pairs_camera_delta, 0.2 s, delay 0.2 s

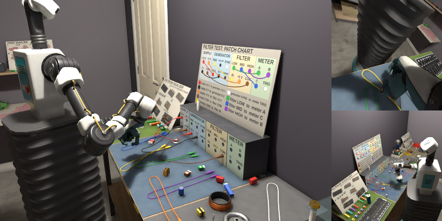R -173 174 1215, 7 99 15, -91 0 41, 11, tips 17 29 106, 17 65 108, 6 43 74, -10 41 66, -21 39 59. Base. Camera 637, -3 -95 -32

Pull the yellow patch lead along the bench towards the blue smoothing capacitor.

position x=-11 y=+30 z=+5 rotation rx=-1.3 ry=+9.8 rz=+8.9 grip=+1 thumb thumb_x=+0 thumb_y=+0 thumb_z=+0 index index_x=+0 index_y=+0 index_z=+0 middle middle_x=+0 middle_y=+1 middle_z=+0 ring ring_x=+0 ring_y=+0 ring_z=+0 little little_x=+0 little_y=+0 little_z=+0 | base forward=+0 left=+0 turn_left=+0.0
